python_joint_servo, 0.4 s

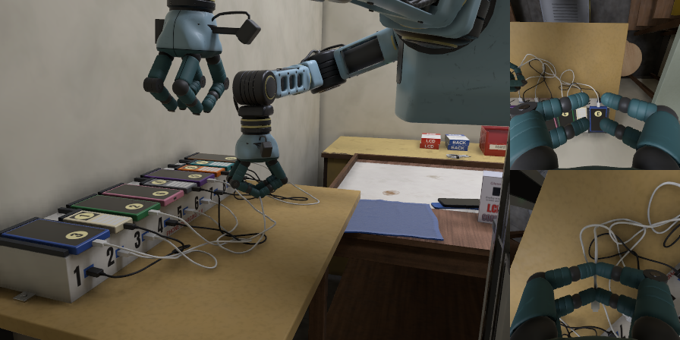R joints 69 21 -90 103 72 -86 47, 381 -1 931, -3 3 -100, 82 57 -1, 0, tips 19 -4 110, 19 7 110, -19 6 108, -19 -5 108. L joints 101 77 -85 130 99 -98 -36, 372 274 1128, 7 0 -100, -1 100 0, 13, tips 19 14 109, 19 -14 109, -19 -14 109, -19 14 109. Torso joints 780. Base. Camera 79 779 1199, 36 -90 -24, -93 -37 -1
right.servo_j([1.210, 0.363, -1.562, 1.793, 1.251, -1.498, 0.827])
right.gripper.move(0.000)
right.move_thumb(0.019, -0.004, 0.110)
right.move_index(0.019, 0.007, 0.110)
right.move_middle(-0.019, 0.006, 0.108)
right.move_ring(-0.019, -0.005, 0.108)
left.servo_j([1.763, 1.350, -1.480, 2.270, 1.725, -1.714, -0.631])
left.gripper.move(0.013)
left.move_thumb(0.019, 0.014, 0.109)
left.move_index(0.019, -0.014, 0.109)
left.move_middle(-0.019, -0.014, 0.109)
left.move_ring(-0.019, 0.014, 0.109)
torso.move(0.780)
base.move(0.000, 0.000, 0.000)

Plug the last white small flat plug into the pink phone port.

right.servo_j([1.301, 0.104, -1.583, 1.359, 1.375, -1.493, -0.077])
right.move_thumb(0.019, 0.008, 0.099)
right.move_index(0.019, -0.011, 0.094)
right.move_middle(-0.019, -0.009, 0.095)
right.move_ring(-0.019, 0.009, 0.095)
left.servo_j([1.763, 1.351, -1.480, 2.271, 1.725, -1.713, -0.632])
left.move_thumb(0.019, 0.015, 0.109)
left.move_index(0.019, -0.015, 0.109)
